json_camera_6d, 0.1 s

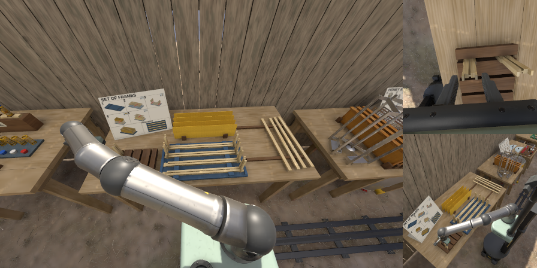R -500 130 698, 0 64 77, -7 -76 64, 41. Base. Camera 761, 0 -64 -77
{"arm": {"position": [-0.500, 0.130, 0.698], "rotation": [-0.998, 0.051, -0.040, -0.065, -0.764, 0.642], "gripper": 0.041}, "base": [0.000, 0.000, 0.000]}

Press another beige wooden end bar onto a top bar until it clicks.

{"arm": {"position": [-0.500, 0.146, 0.717], "rotation": [-0.998, 0.052, -0.040, -0.065, -0.765, 0.641], "gripper": 0.041}, "base": [0.000, 0.000, 0.000]}
